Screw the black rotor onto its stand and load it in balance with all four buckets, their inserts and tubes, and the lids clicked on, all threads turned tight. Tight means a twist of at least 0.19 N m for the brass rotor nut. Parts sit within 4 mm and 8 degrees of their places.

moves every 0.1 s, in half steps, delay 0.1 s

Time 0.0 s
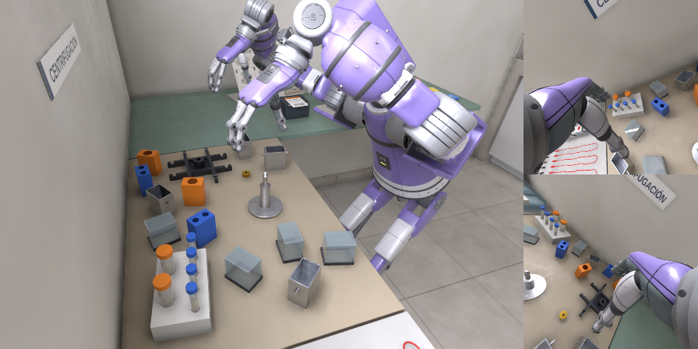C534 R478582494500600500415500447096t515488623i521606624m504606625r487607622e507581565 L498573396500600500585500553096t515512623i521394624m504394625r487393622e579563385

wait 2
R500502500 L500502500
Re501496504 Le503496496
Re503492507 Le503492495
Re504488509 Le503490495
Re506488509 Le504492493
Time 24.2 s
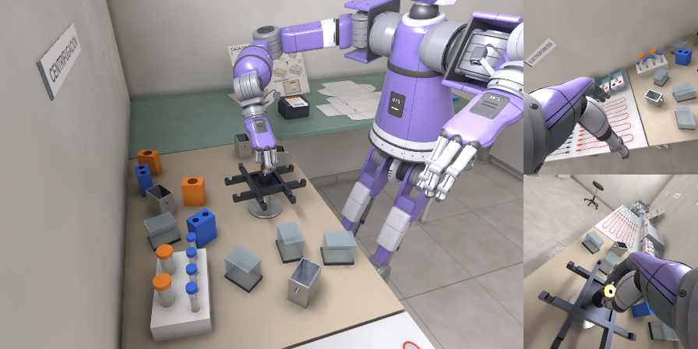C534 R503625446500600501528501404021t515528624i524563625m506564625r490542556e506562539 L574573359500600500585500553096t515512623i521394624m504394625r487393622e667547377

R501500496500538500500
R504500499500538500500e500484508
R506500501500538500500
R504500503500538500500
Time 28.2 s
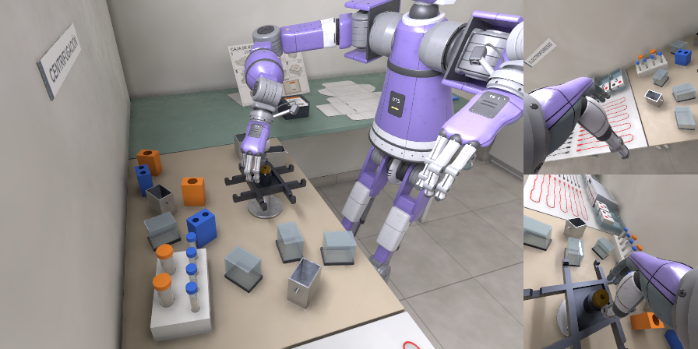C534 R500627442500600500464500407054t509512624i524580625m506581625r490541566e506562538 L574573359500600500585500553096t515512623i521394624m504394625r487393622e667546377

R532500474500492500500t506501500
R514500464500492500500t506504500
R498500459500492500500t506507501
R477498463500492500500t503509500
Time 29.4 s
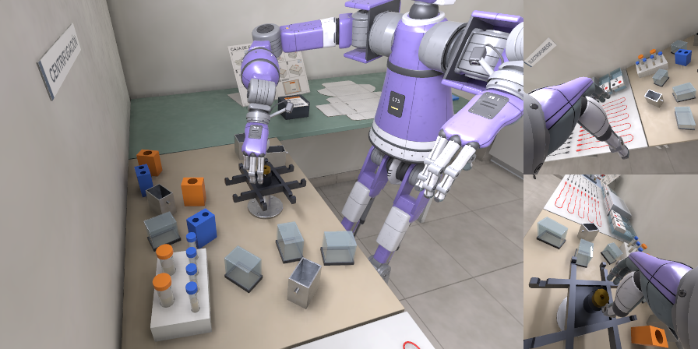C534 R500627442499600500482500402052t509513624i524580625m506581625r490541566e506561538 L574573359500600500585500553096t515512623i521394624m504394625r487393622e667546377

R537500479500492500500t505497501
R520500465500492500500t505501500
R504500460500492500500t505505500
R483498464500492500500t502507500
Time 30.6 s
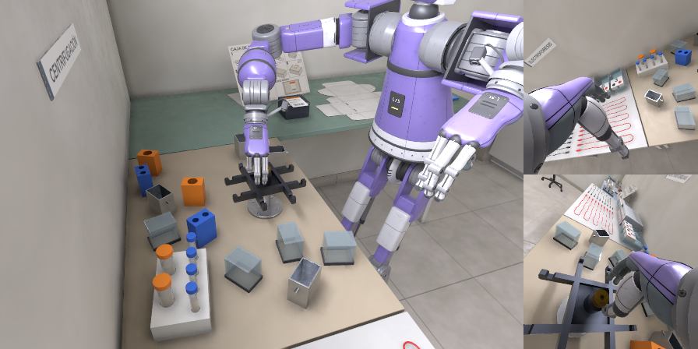C534 R501627441499600499500499400052t509513623i524580625m506581625r490541566e506561537 L574573359500600500585500553096t515512623i521394624m504394625r487393622e667547377

R538500485502492498500t505497501
R527498471500492500500t506501501
R512498462500492500500t504504501
R490498459500492500500t503508500
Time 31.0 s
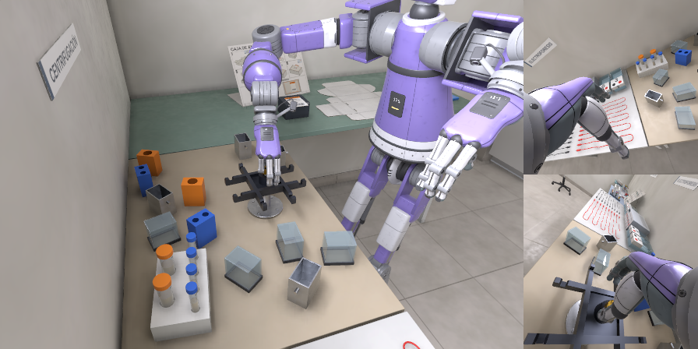C534 R507627437500600500506500400060t517505624i524580625m506581625r490541566e505561533 L574573359500600500585500553096t515512623i521394624m504394625r487393622e667547377

R470500465498492500500t500510500
R456500487498492500500t496510500e499500484
R452502513500492500500t492505500
R466502536500490502500t491499500
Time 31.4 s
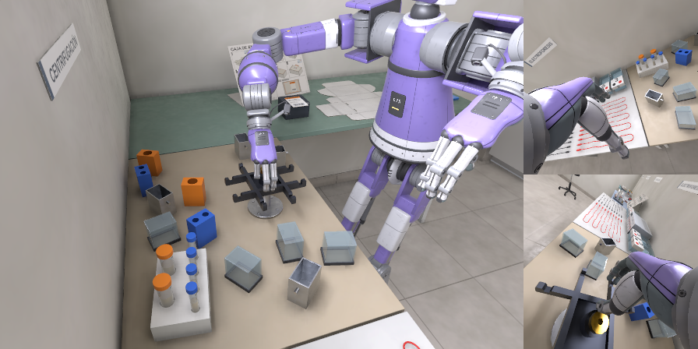C534 R501626433500600500511500401044t519521624i524580625m506581625r490541566e505562528 L574573359500600500585500553096t515512623i521394624m504394625r487393622e667547377

R488504547500490502500t492494500
R513502546500492500500t496491500
R530502531500492498500t500491500
R539500510500492500500t503494500
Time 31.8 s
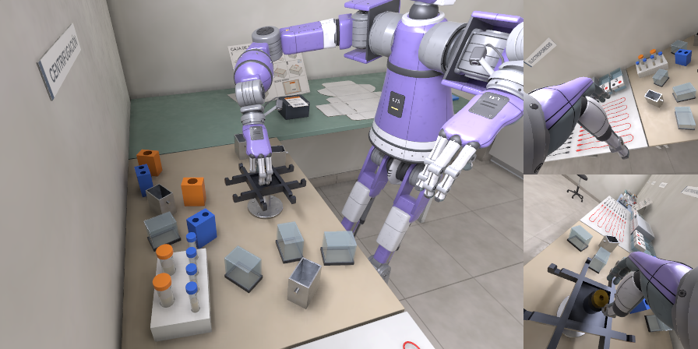C534 R502627441500600499517499402052t508513624i524580625m506581625r490541566e506562536 L574573359500600500585500553096t515512623i521394624m504394625r487393622e667547377

R540502494502492500500t506498501
R532500476500492500500t506501501
R520498463500492500500t505505501
R496498460500492500500t502507500
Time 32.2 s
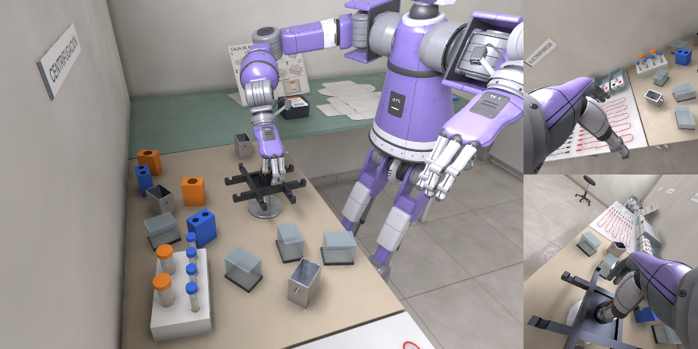C534 R509627438500600500523500403060t517506625i524580625m506581625r490541566e506563533 L574573359500600500585500553096t515512623i521394624m504394625r487393622e667547377

R477500463500492500500t499509500
R459500479500492500500t495509500
R451500502500492500500t491505500e500500490
R459502528t490499500
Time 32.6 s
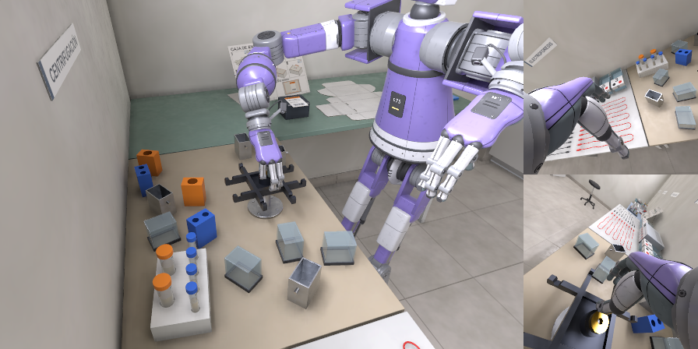C534 R503627433500600500529500404044t519521624i524580625m506581625r490541566e506564527 L575573359500600500585500553096t515512623i521394624m504394625r487393622e667547377

R478502545500498502500t493494500
R503502546t497491500
R521502537t501490500
R520500521t504494500
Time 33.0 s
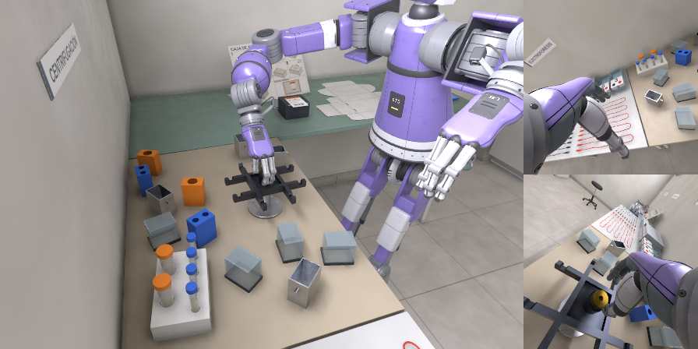C534 R502627441499600500530500404052t508513624i524580625m506581625r490541566e506563534 L574573359500600500585500553096t515512623i521394624m504394625r487393622e667547377

Rt506497500
Rt504499500
Rt503500500
Rt502502500
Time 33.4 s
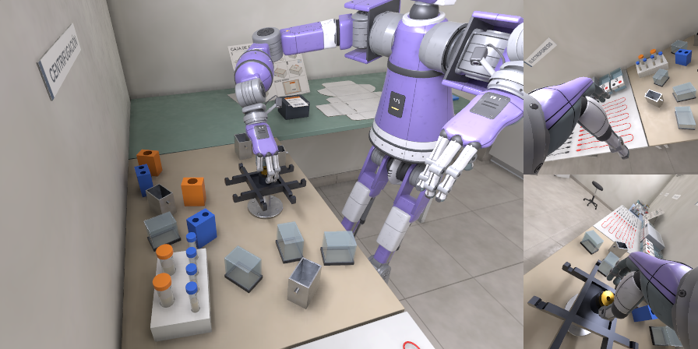C534 R503627442500600500530500404055t515510624i524580625m506581625r490541566e506563535 L574573359500600500585500553096t515512623i521394624m504394625r487393622e667547377

Rt501503500
R509500498
R524500495
R532500484t500504501
R527500469t500505501
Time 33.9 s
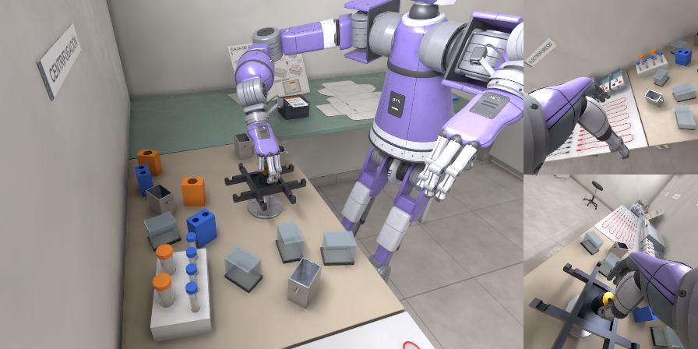C534 R506627442500600500529500404055t515510624i524580625m506581625r490541566e506563535 L574573359500600500585500553096t515512623i521394624m504394625r487393622e667547377

R509500459t500506500
R489500455t499509500
R468500469t495509499
R451500490t492505500e501500484
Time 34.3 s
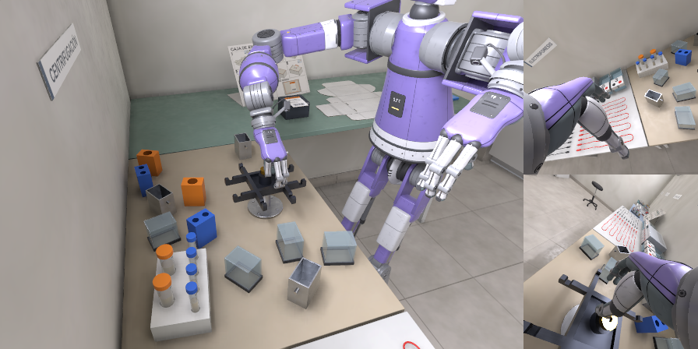C534 R508627434500600500529500404050t521516625i524580625m506581625r490541566e506564527 L575573359500600500585500553096t515512623i521394624m504394625r487393622e667547377

R454502517t492500500e501498506
R469502539t494495500e500498529
R495502544t499495500
R517500536t501494500
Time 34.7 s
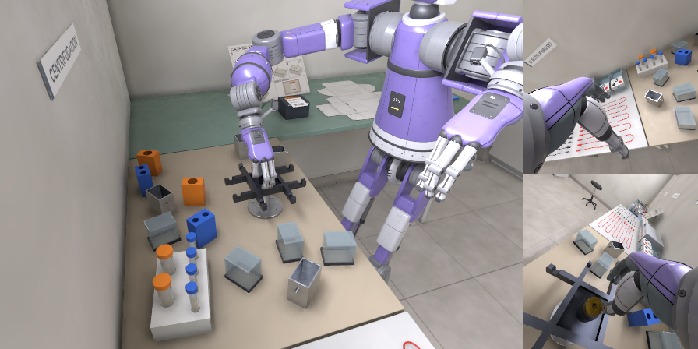C534 R500627438500600500529500404048t511518624i524580625m506581625r490541566e506563532 L574573359500600500585500553096t515512623i521394624m504394625r487393622e667546377

R532500521t504495500
R540500506t505498500
R535500487t505501500
R527498469t504504500
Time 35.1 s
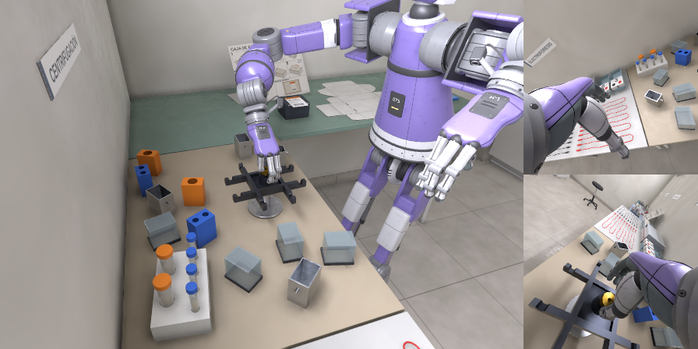C534 R507627442500600500529500404056t514509624i524580625m506581625r490541566e506563535 L574573359500600500585500553096t515512623i521394624m504394625r487393622e667546377

R509498459t502504500
R487498456t500506500
R466500468t496505500
R451500490t493503500
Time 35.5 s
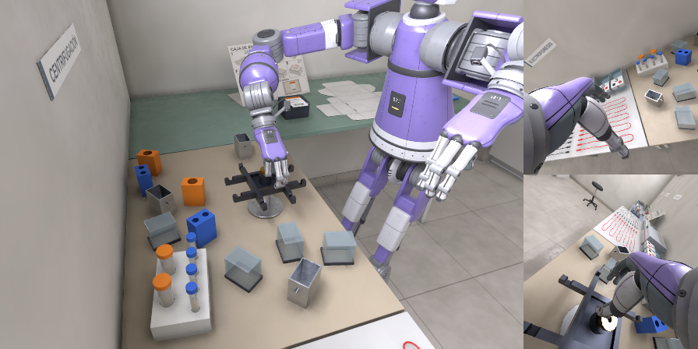C534 R508627434500600500529500404051t522514624i524580625m506581625r490541566e506564527 L575573359500600500585500553096t515512623i521394624m504394625r487393622e667546377

R452502516t491500500e499500506
R468504538t492495500e498496528
R492504547t495492501
R516502542t499491501
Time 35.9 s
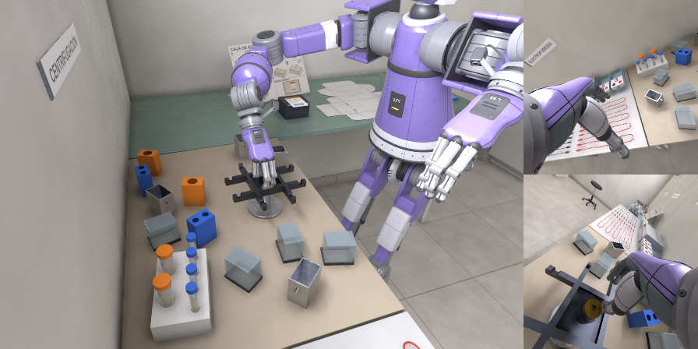C534 R500627437500600500529500404046t511519624i524580625m506581625r490541566e506563531 L574573359500600500585500553096t515512623i521394624m504394625r487393622e667547377

R532500525t502494500
R538500506t504497500
R533500487t504499500
R527500469t504502500
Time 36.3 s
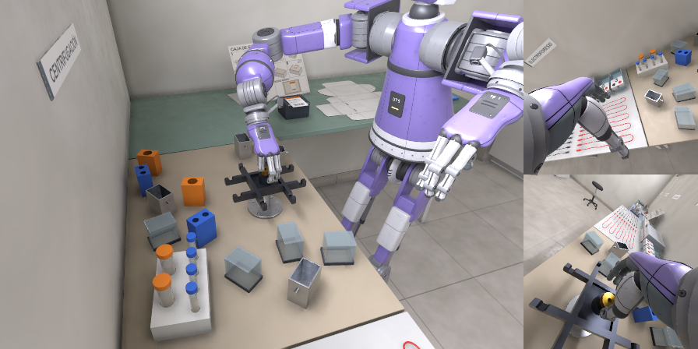C534 R507627442500600500529500404057t512508624i524580625m506581625r490541566e506563535 L574573359500600500585500553096t515512623i521394624m504394625r487393622e667547377

R509500459t503505500
R489498457t501509500
R468498469t497511500
R450498487t492510500
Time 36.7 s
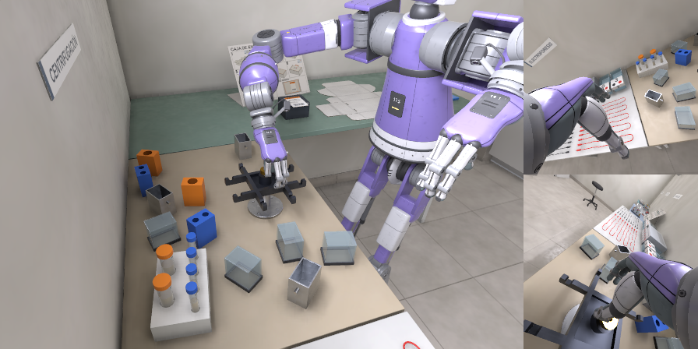C534 R508627434500600500529500404058t525508624i524580625m506581625r490541566e506564528 L575573359500600500585500553096t515512623i521394624m504394625r487393622e667547377

R448502514t489506500e499498504
R466504538t490498500
R491502545t495494500
R517500538t497493500
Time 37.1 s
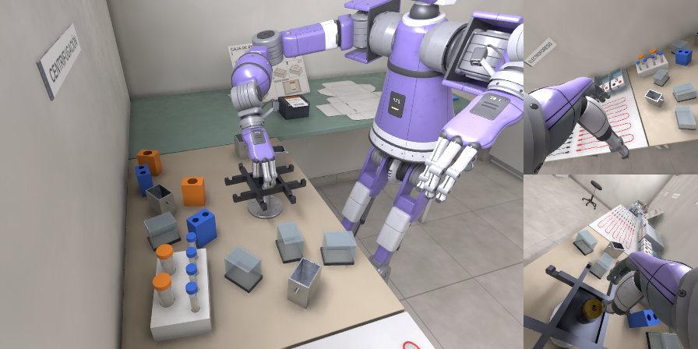C534 R500627437500600500529500404044t512521624i524580625m506581625r490541566e506563532 L574573359500600500585500553096t515512623i521394624m504394625r487393622e667547377

R522502533t504502501i500495501m501495500
R507502534t506500501
R496502530t506501500i500495500m500495500
Rt503498500i500494500m500495500
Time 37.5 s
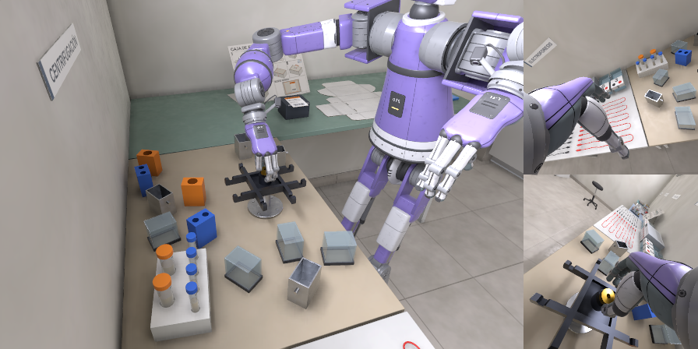C534 R503627445499600500530500404044t513518624i524576626m507576625r490541566e506563539 L574573359500600500585500553096t515512623i521394624m504394625r487393622e667547377

R497502504i500494500m500495500
Ri500495500m500495500
Ri500494500m500495500
Ri500494500m500495500
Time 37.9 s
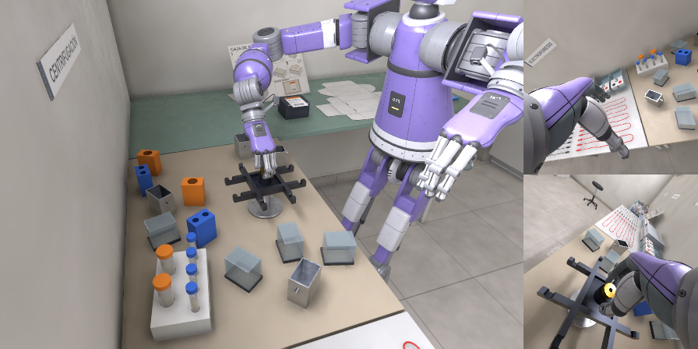C534 R502627446500600500529500404039t515516624i524569626m506570625r490541566e506563539 L574573359500600500585500553096t515512623i521394624m504394625r487393622e667547377

Ri500494500m500495500
Ri500499500m500495500
Rm500498500
R500500502t500509499i499494498m500497498r500500499
Rt501521496i498488496m499492496r500500497
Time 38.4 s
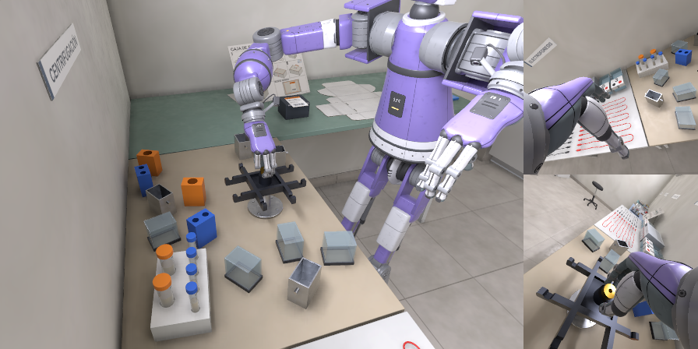C534 R502627446500600500530500404035t515516624i524566626m506566626r490541566e506563539 L574573359500600500585500553096t515512623i521394624m504394625r487393622e667547377

Rt502531492i497483495m499487494
Rt502527491i497483494m499486494r500500497
Rt503525491i497480493m500485494r500500497
R498498502500514500500m500485494
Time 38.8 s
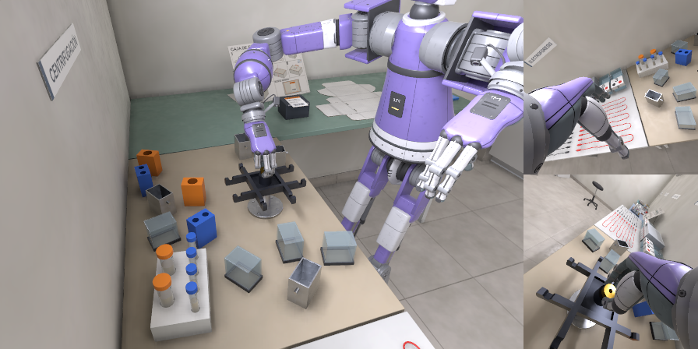C534 R502627446500600500530500404021t515528623i523564625m506563624r490541563e506563539 L574573359500600500585500553096t515512623i521394624m504394625r487393622e667547377

R497500504500540500500r500500497
R495500505500560500500t504525491r500500497
R495500505500568500500i497481494
R495500505500568500500t507525491m499484493r500501497
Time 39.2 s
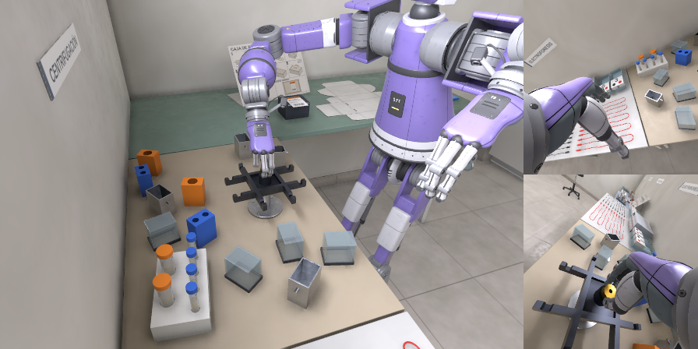C534 R502627446500600500500500400020t512528623i524563625m507564625r490541559e506561542 L574573359500600500585500553096t515512623i521394624m504394625r487393622e667547377

R494500507500568500500e501506504
R492500507500556500500t511526491i496483494e500508498
R491500506500530502500m498481492r500501499
R488500508502512502500
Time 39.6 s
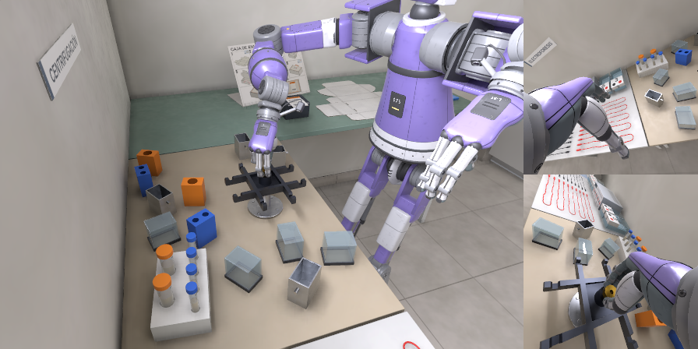C534 R503627445501600500461500408019t513528623i524560625m508565625r490542556e506563542 L575573359500600500585500553096t515512623i521394624m504394625r487393622e667547377

hold
hold
R488500510500530500500
R487502514500558500500
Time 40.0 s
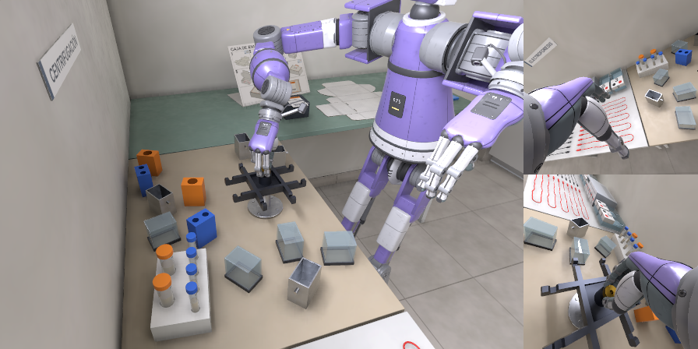C534 R503627445500600500458500409019t514528623i524560626m508565626r490543556e507564541 L575573359500600500585500553096t515512623i521394624m504394625r487393622e667547377

R487502514502572502500
R489502514502568502500t508525491i497485494m497479490r500501500
R489502514502546500500
R488502516
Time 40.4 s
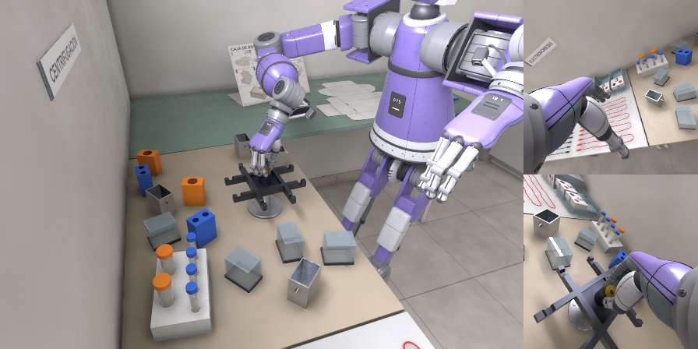C534 R503627445500600499424499435020t512528623i525560626m508566626r490543556e507568536 L575573359500600500585500553096t515512623i521394624m504394625r487393622e667547377

Rt511525491e498492500
hold
Ri494483493m498481491
R491502512502508500500
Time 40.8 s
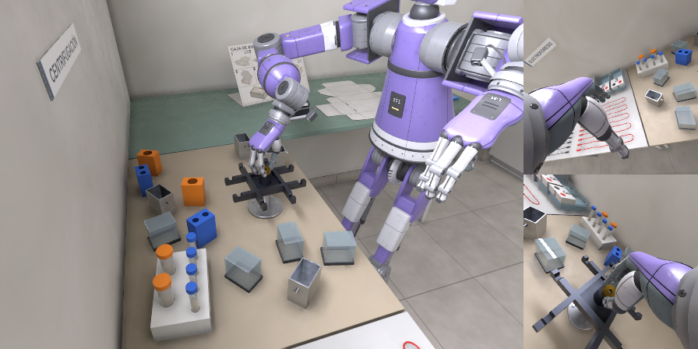C534 R503627446500600499422500438019t514529623i527561626m507565625r490543556e507567536 L574573359500600500585500553096t515512623i521394624m504394625r487393622e667547377

R491502512502526500500
R493502513502546500500
R493502513504558501500t512525490i494481492
R503502505502554500500i495478491m501492496
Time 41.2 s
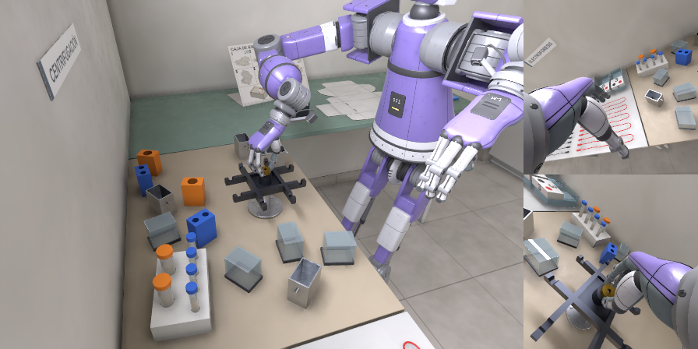C534 R502627447500600499411500455017t517528623i525565626m505556622r490543556e507570531 L574573359500600500585500553096t515512623i521394624m504394625r487393622e667547377

R504500503502534500500t508526490i495476490m501496498
Rm501501501
hold
Rt507528489i496471489m500496500
